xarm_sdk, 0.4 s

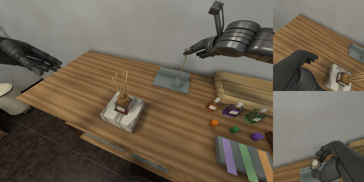R 623 -289 230, 60 42 -69, 58 -81 1, 23, tips 15 26 125, 24 65 126, 6 63 126, -10 40 66, -21 40 59. L 467 237 269, -13 -75 -64, -92 -15 36, 96, tips 15 12 123, 21 -106 124, 4 -106 125, -13 -107 122, -28 -104 102. Base. Head -4 36. Camera 166 -6 458, 69 -6 -72, -8 -100 1
right.set_servo_cartesian([622.8, -288.7, 229.8, 179.2, -46.7, 36.1])
right.set_gripper_position(205)
right.move_thumb(15.2, 26.1, 125.1)
right.move_index(23.8, 65.4, 125.8)
right.move_middle(6.0, 63.1, 125.7)
right.move_ring(-9.8, 40.4, 66.2)
right.move_little(-21.1, 39.6, 59.1)
left.set_servo_cartesian([466.9, 237.0, 269.3, 150.9, -42.5, -60.1])
left.set_gripper_position(850)
left.move_thumb(15.0, 12.0, 123.1)
left.move_index(21.1, -105.7, 124.2)
left.move_middle(4.0, -106.2, 125.3)
left.move_ring(-12.6, -106.9, 121.5)
left.move_little(-28.2, -104.4, 102.2)
base.move(0.0, 0.0, 0.0)
head.move(-4.4, 36.2)

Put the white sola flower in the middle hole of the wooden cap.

right.set_servo_cartesian([623.0, -288.6, 246.7, 179.2, -46.7, 36.0])
right.set_gripper_position(63)
right.move_thumb(15.2, 32.7, 123.0)
right.move_index(23.5, 62.9, 125.2)
right.move_middle(6.0, 62.5, 125.0)
right.move_ring(-9.7, 40.3, 61.1)
right.move_little(-21.1, 39.6, 56.2)
left.set_servo_cartesian([466.9, 237.1, 269.3, 150.9, -42.5, -60.1])
